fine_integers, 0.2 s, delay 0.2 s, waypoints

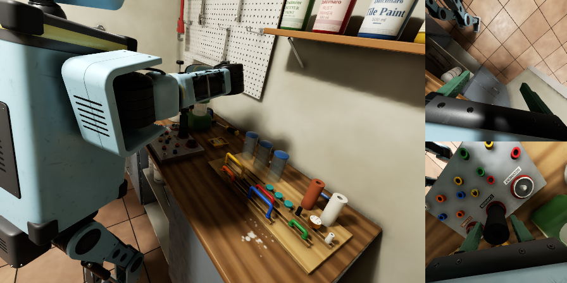R 496 -94 112, 0 0 -100, 89 45 1, 60. L 254 448 200, 0 -1 -100, 0 100 -1, 110. Base. Camera -287 -562 538, 81 31 -50, 42 -90 12
49616,-9440,11244,16486,26711,73,6031,25362,44754,20027,-34,31411,-140,11000,0,0,0

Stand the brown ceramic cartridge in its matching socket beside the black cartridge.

49616,-9440,16244,16353,26771,46,6031,25324,44805,19923,2,31408,8,11000,7,43,7
